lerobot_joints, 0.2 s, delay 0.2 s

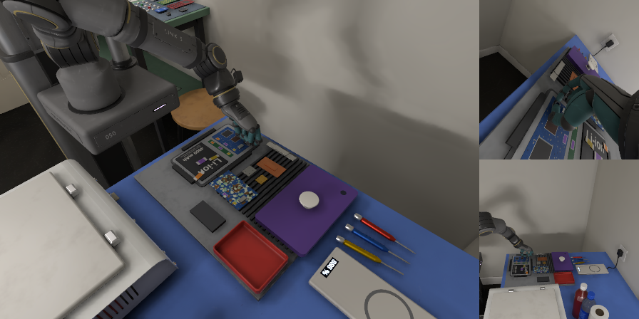R joints 28 52 65 123 -110 57 111, 454 172 15, 0 0 -100, 100 -10 0, 3, tips 15 27 90, 17 48 91, 6 38 53. Torso joints 471. Base. Camera 807 -229 501, -48 51 -71, 75 67 -3
{"j1.pos": 27.8, "j2.pos": 51.7, "j3.pos": 64.9, "j4.pos": 123.1, "j5.pos": -110.2, "j6.pos": 56.6, "j7.pos": 110.9, "grip.pos": 4, "thumb_x.pos": 14.6, "thumb_y.pos": 27.2, "thumb_z.pos": 89.9, "index_x.pos": 16.8, "index_y.pos": 48.4, "index_z.pos": 91.4, "middle_x.pos": 5.7, "middle_y.pos": 38.2, "middle_z.pos": 52.9, "t1.pos": 470.6, "forward.pos": 0.0, "left.pos": 0.0, "turn_left.pos": 0.0}

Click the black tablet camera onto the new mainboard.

{"j1.pos": 27.9, "j2.pos": 51.4, "j3.pos": 65.2, "j4.pos": 123.1, "j5.pos": -109.6, "j6.pos": 56.6, "j7.pos": 110.6, "grip.pos": 6, "thumb_x.pos": 14.2, "thumb_y.pos": 25.4, "thumb_z.pos": 89.4, "index_x.pos": 16.2, "index_y.pos": 49.5, "index_z.pos": 90.9, "middle_x.pos": 5.8, "middle_y.pos": 37.5, "middle_z.pos": 53.3, "t1.pos": 470.5, "forward.pos": 0.0, "left.pos": 0.0, "turn_left.pos": 0.0}
